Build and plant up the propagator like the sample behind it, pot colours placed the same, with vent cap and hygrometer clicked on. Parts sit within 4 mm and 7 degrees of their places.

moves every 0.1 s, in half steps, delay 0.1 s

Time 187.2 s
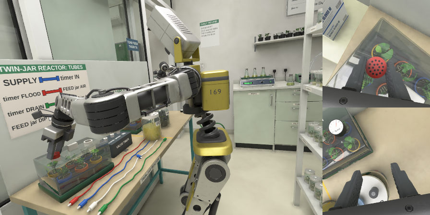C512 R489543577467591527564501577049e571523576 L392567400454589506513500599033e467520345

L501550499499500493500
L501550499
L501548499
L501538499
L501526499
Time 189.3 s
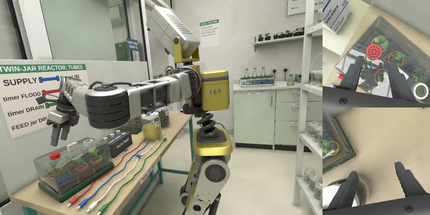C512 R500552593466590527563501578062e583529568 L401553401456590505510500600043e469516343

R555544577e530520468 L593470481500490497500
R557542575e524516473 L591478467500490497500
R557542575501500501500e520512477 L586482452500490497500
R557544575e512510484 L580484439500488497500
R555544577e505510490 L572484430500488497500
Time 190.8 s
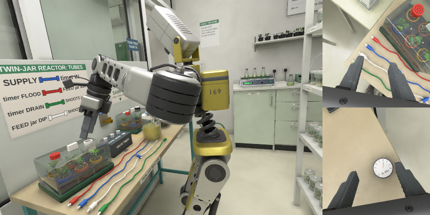C512 R543586651464589527562501578062e582536566 L437543379458591497494501600043e504512326

hold
hold
hold
hold
R500502500
R497502500
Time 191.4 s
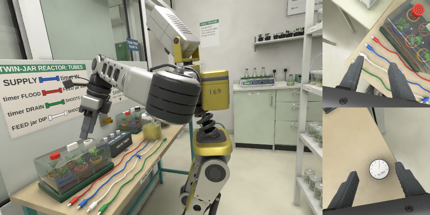C512 R544586652464589528562500578062e581536567 L437543379458591497494501600043e504512326

hold
R499500501
hold
hold
R496520504500496500500
R494540508500494500500
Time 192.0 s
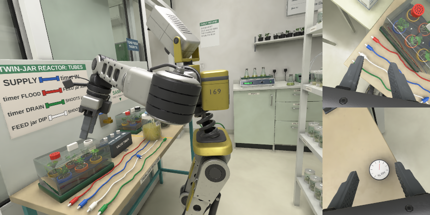C512 R543586652464589528562500578062e581536567 L437543379458591497494501600043e504512326

R494548508
R497544503
R500538500
R501530499
R500516500
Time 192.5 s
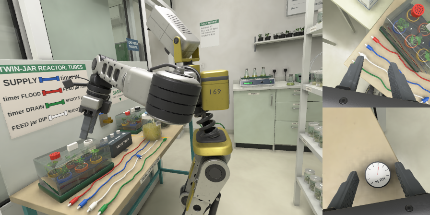C512 R542598653464589527560501580062e577538569 L437543379458591497494501600043e504512326

Re497510497
R500500500
hold
R500500500500500500460
R500500500500500500460
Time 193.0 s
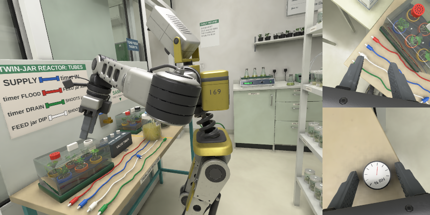C512 R542600653464589527560501580062e576540568 L437543379458591497494501600043e504512326

R500500500500500500460
R500500500500500500490
R500496500500500500490
R497474497500500500490
R490452492
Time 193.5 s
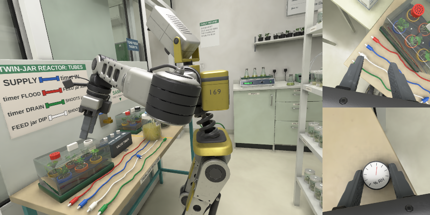C512 R542599653464589527560501580042e576540568 L437543379458591497494501600043e504512326

R477438478500502500500
R461434462500506500500
R446438449500508500500e534492478
R437444438500508500500e525500480
R431450433499508501500e518502484 L500500500
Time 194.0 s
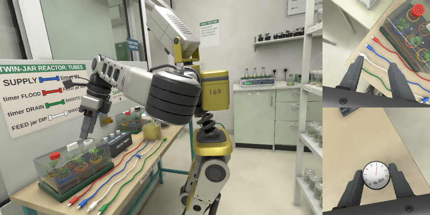C512 R532582644465589529564500577042e584536565 L437543379458591497494501600043e504512326

R427458428499510501500
R426464427499510501500
R428468425499510501500e500494503
R428470422499510501500e490498509
R428474422500510500500e486492515
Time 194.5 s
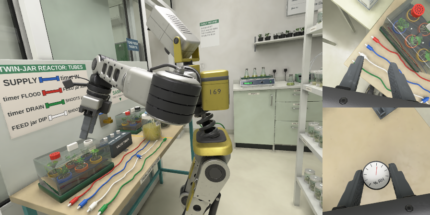C512 R511571622468589532571500570042e587535563 L437543379458591497494501600043e504512326

R429476421500510500500e479486522
R431480420499510501500e472484525
R429480418499510501500e461482532
R431484417499510501500e454476536
R432486416500510500500e443466541
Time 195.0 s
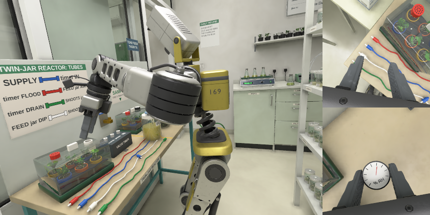C512 R492565600471589535578500563042e578530571 L437543379458591497494501600043e504512326

R434486417500510500500e435462542
R434488414497510500500
R434488414499510501500
R437492412499512501500
R437492412499512501500
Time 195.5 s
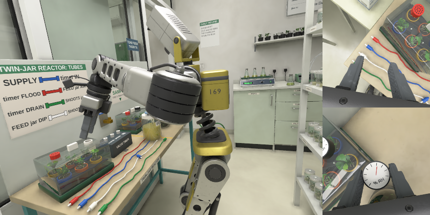C512 R476562579474589538583500556042e561519580 L437543379458591497494501600043e504511326

R437492412500510500500
R438492410499510499500
R440492409497510500500e371438479
R441494408499510501500e376442466
R441494408500510503500e378456454
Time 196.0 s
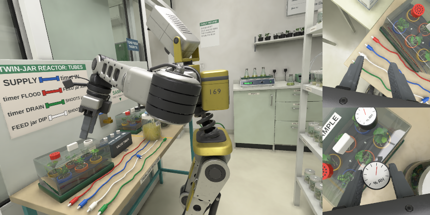C512 R459561554478589540588500548042e528501581 L437543379458591497494501600043e504511326

R443494406499510501500e385466444
R446496406499510501500e393472435
R446498406500510500500
R447498405500510500500
R449498404499510501500
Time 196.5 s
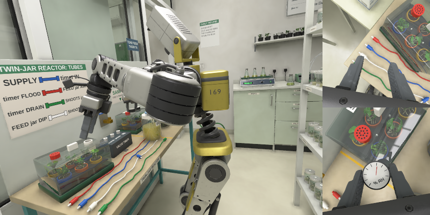C512 R444560529482589542592500538042e497492565 L437543379458591497494501600043e504512326

R449500404499510501500
R453504408500508500500
R461510427500506500500
R474512450499504501500
R487508477499502501500
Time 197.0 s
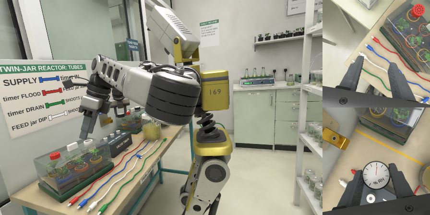C512 R432561505486589543595500530042e477494541 L437543379458591497494501600043e504512326

hold
R500500500
hold
B500500501
B500500509
B500500523
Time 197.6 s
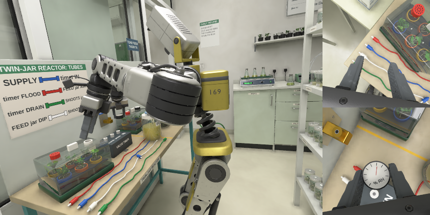C512 R431562503485589542595501531042e475494539 L437543378458591497493501600043e505512326

L500500497 B500500539
R500500497 B500500552
L502500499500498500500 B500500562
L502500499 B500500568
B500500570
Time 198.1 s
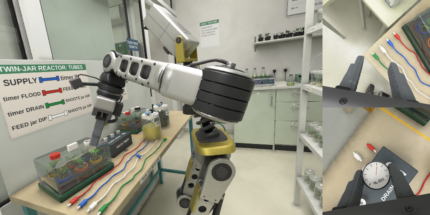C512 R423562483478589539588501547042e463494529 L452543361459591489475501597043e524512322

B500500567
B500500560
R500500500 B500500550
B500500537
B500500521
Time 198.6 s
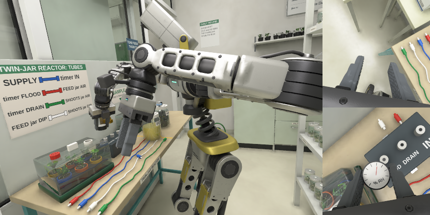C512 R419562455470589533575501566042e447494508 L474543343463591480454501589043e555512321

R499500503 L499500503
R499500504 L497500503
hold
hold
hold
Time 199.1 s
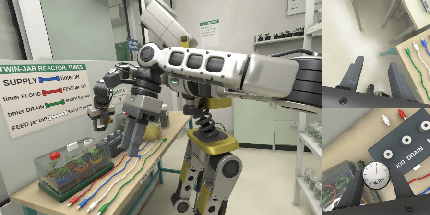C512 R419562453469589533574501567042e445494505 L476543342463591479452501588043e559512322

R501498477
R501496449
R503494422
R503492407
R503492403
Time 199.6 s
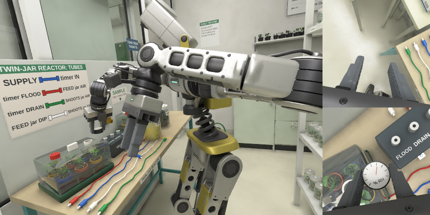C512 R420561441469589533574501567042e445495495 L476543341463591479452501588043e559512322

R503492407
R504496424
R502496447
R501498475
hold
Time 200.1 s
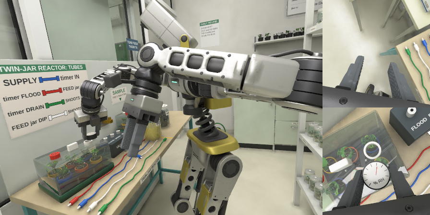C512 R420559421469589533574501567042e450498474 L477543341463591479452501588043e559512322

R500500500
hold
R499500503
R486504515500502500500
R473508527
R465510536
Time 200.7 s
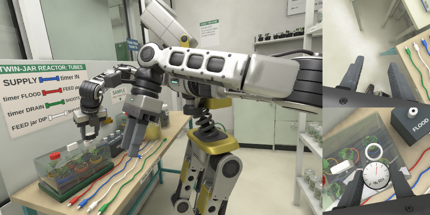C512 R418559423469589533574501567042e450499474 L477543341463591479452501588043e559512322

R467512535500502500500
R475518527
R484520517
R492514509
hold
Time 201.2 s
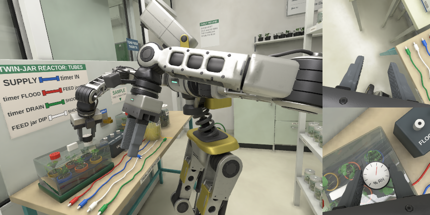C512 R412564430470589533575501566042e448501480 L476543341463591479452501588043e559512322

hold
hold
R500508500502500499500
R500518500
R502522499
R500526500
